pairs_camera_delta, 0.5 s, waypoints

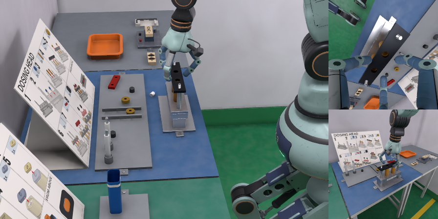R 28 -108 1343, -12 83 55, -98 -3 -17, 58, tips 0 -37 139, 32 18 139, -31 19 139. Camera 811, 1 -83 -56

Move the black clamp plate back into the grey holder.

position x=+0 y=-32 z=-22 grip=-1 thumb thumb_x=+0 thumb_y=+0 thumb_z=+0 index index_x=+0 index_y=+0 index_z=+0 middle middle_x=+0 middle_y=+0 middle_z=-1
